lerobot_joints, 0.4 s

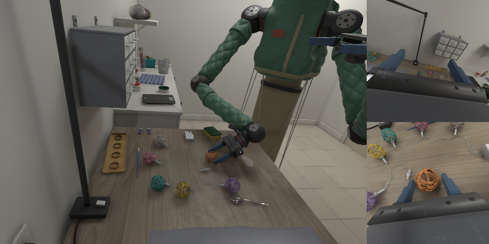R joints 43 14 -78 85 -9 -102 -75, 786 4 34, 63 -54 -56, -65 -76 0, 67. L joints 26 27 2 118 -108 60 -18, 803 266 540, 70 -71 -7, -71 -70 5, 110. Torso joints 812. Camera 1479 322 557, -72 -53 -44, -62 78 10
{"right_j1.pos": 43.1, "right_j2.pos": 13.9, "right_j3.pos": -77.9, "right_j4.pos": 85.2, "right_j5.pos": -8.7, "right_j6.pos": -102.3, "right_j7.pos": -75.0, "right_grip.pos": 61, "left_j1.pos": 26.1, "left_j2.pos": 26.6, "left_j3.pos": 2.0, "left_j4.pos": 117.6, "left_j5.pos": -108.2, "left_j6.pos": 60.1, "left_j7.pos": -18.4, "left_grip.pos": 100, "t1.pos": 811.6}

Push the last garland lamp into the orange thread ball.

{"right_j1.pos": 43.0, "right_j2.pos": 14.2, "right_j3.pos": -77.9, "right_j4.pos": 84.6, "right_j5.pos": -9.0, "right_j6.pos": -100.8, "right_j7.pos": -74.8, "right_grip.pos": 58, "left_j1.pos": 26.0, "left_j2.pos": 26.6, "left_j3.pos": 2.1, "left_j4.pos": 117.7, "left_j5.pos": -108.2, "left_j6.pos": 60.0, "left_j7.pos": -18.4, "left_grip.pos": 100, "t1.pos": 811.6}
